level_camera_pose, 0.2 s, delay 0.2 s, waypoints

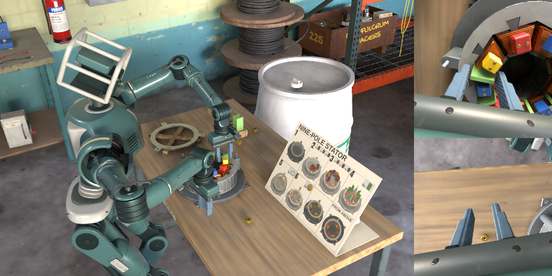R -56 996 1150, 1 100 0, -59 0 81, 30. L 18 1033 1508, 2 100 0, -89 2 -45, 43. Base. Camera 1130, -3 53 85, 100 5 0
R486749538501600500441500581030 L504758627502600500411502455043 B500500500

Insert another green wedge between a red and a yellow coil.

L504748629501600500411501455043
